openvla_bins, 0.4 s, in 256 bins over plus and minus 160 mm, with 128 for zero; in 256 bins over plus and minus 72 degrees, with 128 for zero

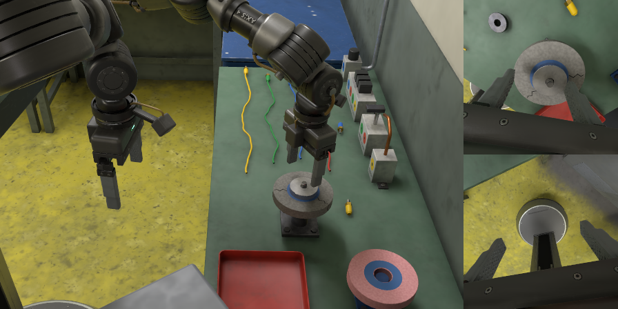R -179 39 894, -1 78 62, -16 61 -77, 110. L 148 29 1088, -2 78 62, 49 55 -68, 74. Camera 842, 1 -78 -62

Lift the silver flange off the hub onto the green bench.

128 128 128 128 128 128 255 129 151 132 128 130 129 172
